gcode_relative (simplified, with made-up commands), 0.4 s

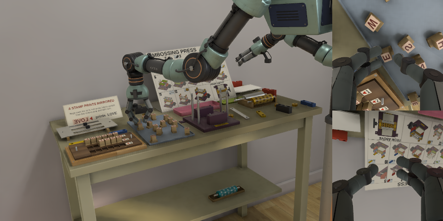R 454 -243 205, 82 -1 -58, 2 100 1, 29, tips 0 -24 146, 12 22 147, -12 22 147. L 580 300 46, 0 0 -100, -80 -60 0, 18, tips 0 18 145, 12 -17 147, -12 -17 147. Base. Camera -429 1104 479, 69 -65 -30, -70 -71 -7

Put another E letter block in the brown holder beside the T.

T1 G91 G1 X0.0 Y0.0 Z0.0 A0.0 B0.0 C0.0 S28.8
T2 G91 G1 X0.6 Y-0.4 Z-11.1 A0.0 B0.0 C0.3 S18.4
